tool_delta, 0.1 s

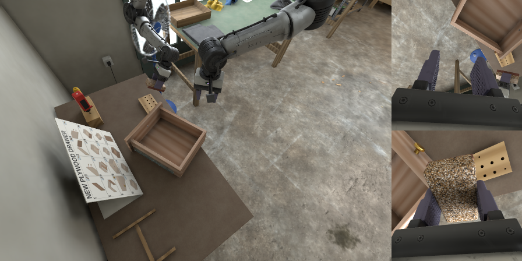R -181 711 745, -45 82 -35, -40 17 90, 54. L 68 504 471, 1 100 -2, -98 1 20, 50. Base. Camera 1700, 4 85 53, 100 -5 0

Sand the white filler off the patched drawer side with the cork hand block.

R476460472520515518490 L493497548497499526500 B500500500
